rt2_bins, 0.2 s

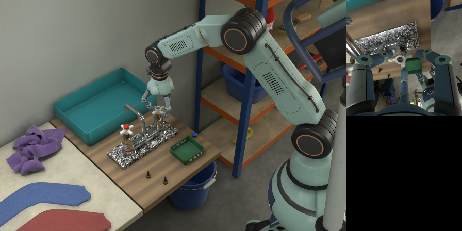R 501 -186 147, 0 1 -100, -98 -20 0, 56, tips 0 -36 147, 31 18 147, -31 18 146. Base. Camera 181 983 1226, 17 -72 -68, -97 -23 0

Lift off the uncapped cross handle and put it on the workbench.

0 128 128 124 128 128 128 154 128 128 128 128 128 128 128 128 128 128 128 128
